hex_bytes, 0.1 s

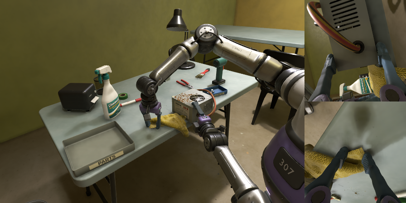R -34 531 747, 5 99 13, -92 -1 39, 33. L 164 505 776, -18 1 98, 0 100 -1, 89. Camera 548, -3 48 88, 100 7 0

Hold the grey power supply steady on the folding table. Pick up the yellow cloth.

800800800800800800C58800800800800800800343
